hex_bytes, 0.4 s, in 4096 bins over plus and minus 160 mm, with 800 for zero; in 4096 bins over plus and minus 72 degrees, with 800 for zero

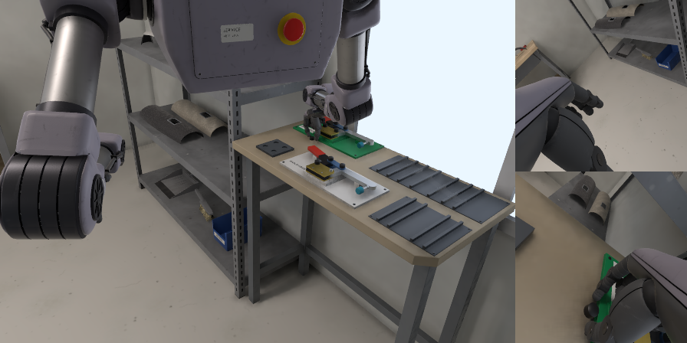R 211 617 1381, 10 99 7, -41 -2 91, 15, tips 15 25 124, 22 68 126, 5 43 74, -11 40 66, -27 37 60. L -372 512 760, 0 100 0, 36 0 -93, 96, tips 15 12 123, 26 -105 124, 5 -106 125, -16 -106 122, -40 -102 103. Base. Camera 628, 0 49 87, 100 0 0

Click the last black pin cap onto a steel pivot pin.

80480082F800800800E308038307FF7FB7CD807800800800800800800800800800800800800800800800000800800800800800800800800800800800800800800800800800800
